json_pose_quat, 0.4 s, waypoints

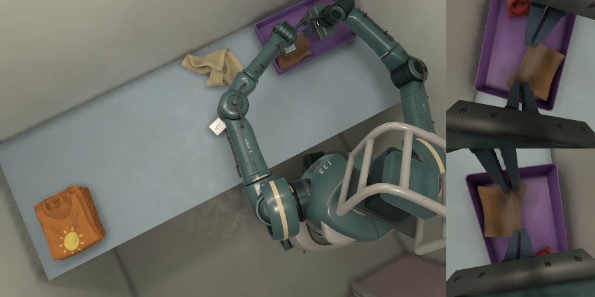R 629 -114 900, 17 25 -95, 95 21 23, 5. L 611 -21 902, 27 -25 -93, -95 -20 -22, 7. Base. Camera 129 351 2061, 13 -4 -99, -25 -97 0
{"right": {"position": [0.629, -0.114, 0.900], "rotation": [0.010, -0.609, -0.778, -0.155], "gripper": 0.005}, "left": {"position": [0.611, -0.021, 0.902], "rotation": [0.009, 0.752, -0.632, 0.185], "gripper": 0.007}, "base": [0.000, 0.000, 0.000]}

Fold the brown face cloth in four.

{"right": {"position": [0.674, -0.114, 0.896], "rotation": [-0.014, -0.605, -0.774, -0.188]}, "left": {"position": [0.655, -0.021, 0.898], "rotation": [-0.027, 0.743, -0.634, 0.214], "gripper": 0.005}}
